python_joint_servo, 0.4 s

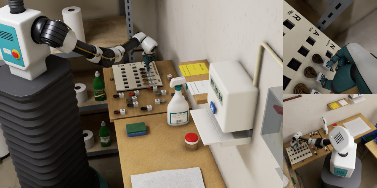R joints 41 9 49 31 -65 -53, 617 -263 866, 1 -7 -100, 76 65 -4, 18, tips 15 23 124, 15 70 125, 6 43 73, -10 40 64, -21 39 59. Torso joints 454. Base. Camera -1058 -1338 2092, 67 46 -58, 53 -85 -5
arm.servo_j([0.722, 0.160, 0.851, 0.550, -1.133, -0.927])
arm.gripper.move(0.018)
arm.move_thumb(0.015, 0.023, 0.124)
arm.move_index(0.015, 0.070, 0.125)
arm.move_middle(0.006, 0.043, 0.073)
arm.move_ring(-0.010, 0.040, 0.064)
arm.move_little(-0.021, 0.039, 0.059)
torso.move(0.454)
base.move(0.000, 0.000, 0.000)

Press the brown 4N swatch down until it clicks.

arm.servo_j([0.777, 0.161, 0.677, 0.584, -1.061, -1.002])
arm.gripper.move(0.017)
arm.move_thumb(0.015, 0.024, 0.124)
arm.move_index(0.015, 0.070, 0.126)
arm.move_middle(0.006, 0.044, 0.073)
arm.move_ring(-0.010, 0.040, 0.066)
